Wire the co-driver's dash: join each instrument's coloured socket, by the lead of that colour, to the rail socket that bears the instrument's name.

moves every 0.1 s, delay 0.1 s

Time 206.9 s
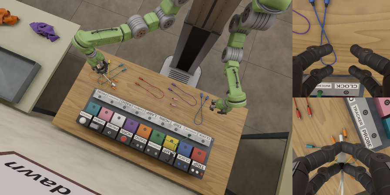C576 R433744353517597485431501428000t518496646i518505646m482510645r482491645e488703398 L614770298500600500592500460024t518520647i518480647m482480647r482520647e627730370

R489525493508485512500
R490525489507485513500
R491523485506485513500
R493522482506486514500
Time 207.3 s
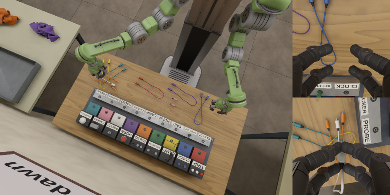C576 R427756351504600499448501414000t518496646i518505646m482510645r482491645e488711393 L614770298500600500592500460024t518520647i518480647m482480647r482520647e627728370

R495520479505486515500
R496519475504486515500
R496519473504486515500
R496519472503486516500
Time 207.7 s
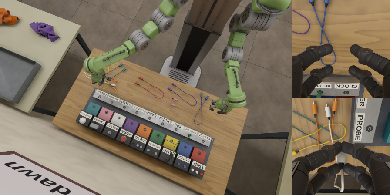C576 R423765343485599506467501406000t518496646i518505646m482510645r482491645e491719387 L614770298500600500592500460024t518520647i518480647m482480647r482520647e627728370

R496520472502486516500
R496523472502487515500
R496526474501488514500
R497527480500491511500
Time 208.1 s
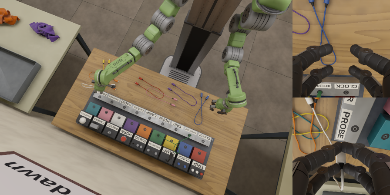C576 R420774332464593506486501401000t518496646i518505646m482510645r482491645e497724383 L614770298500600500592500460024t518520647i518480647m482480647r482520647e627728370

R498526488499495507500
R499521493
R500516496
R501509499
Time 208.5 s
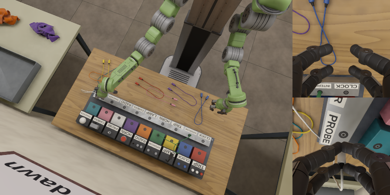C576 R418785326455589504494501400000t518496646i518505646m482510645r482491645e499726381 L614770298500600501592500460024t518520647i518480647m482480647r482520647e627729370

hold
hold
R501498500
hold
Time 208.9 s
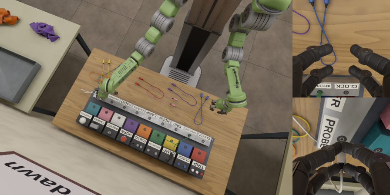C576 R418787325454589503494500400000t518496646i518505646m482510645r482491645e499726381 L614770298500600501592500460024t518520647i518480647m482480647r482520647e627728370

hold
R501504500
R502508500
R502509500
R501508501
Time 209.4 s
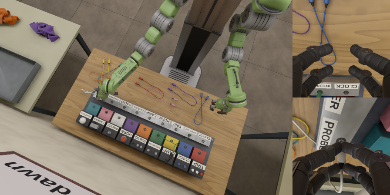C576 R419789325455589503494500400000t518496646i518505646m482510645r482491645e498726380 L614770298500600501592500460024t518520647i518480647m482480647r482520647e627728370

R501508501
R501508501
R501505501
hold
